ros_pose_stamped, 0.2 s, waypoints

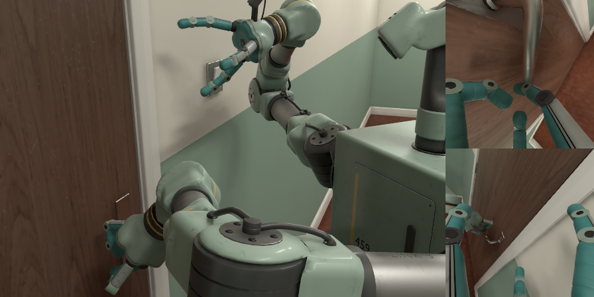R 256 -355 1327, 95 14 -29, 14 -99 -1, 142, tips 0 -82 147, 71 41 147, -71 41 147. L 474 -232 990, 45 -48 -75, -88 -12 -45, 11, tips 0 -2 146, 17 -9 108, -16 -9 109. Camera 524 440 1433, -33 -89 -32, -93 36 -2
right_pose: {position: {x: 0.2556, y: -0.3547, z: 1.3270}, orientation: {x: -0.802, y: -0.052, z: -0.593, w: 0.047}}
right_gripper: {position: 0.1421}
right_thumb: {thumb_x: 0.0000, thumb_y: -0.0818, thumb_z: 0.1467}
right_index: {index_x: 0.0707, index_y: 0.0408, index_z: 0.1468}
right_middle: {middle_x: -0.0707, middle_y: 0.0408, middle_z: 0.1467}
left_pose: {position: {x: 0.4735, y: -0.2322, z: 0.9900}, orientation: {x: 0.662, y: -0.662, z: 0.352, w: 0.013}}
left_gripper: {position: 0.0108}
left_thumb: {thumb_x: 0.0000, thumb_y: -0.0022, thumb_z: 0.1456}
left_index: {index_x: 0.0169, index_y: -0.0092, index_z: 0.1084}
left_middle: {middle_x: -0.0162, middle_y: -0.0092, middle_z: 0.1087}

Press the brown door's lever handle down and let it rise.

right_pose: {position: {x: 0.2556, y: -0.3548, z: 1.3269}, orientation: {x: -0.802, y: -0.053, z: -0.593, w: 0.047}}
left_pose: {position: {x: 0.4690, y: -0.2380, z: 0.9762}, orientation: {x: 0.665, y: -0.659, z: 0.351, w: 0.022}}
left_gripper: {position: 0.0101}
left_thumb: {thumb_x: 0.0000, thumb_y: 0.0011, thumb_z: 0.1469}
left_index: {index_x: 0.0170, index_y: -0.0092, index_z: 0.1084}
left_middle: {middle_x: -0.0158, middle_y: -0.0091, middle_z: 0.1088}
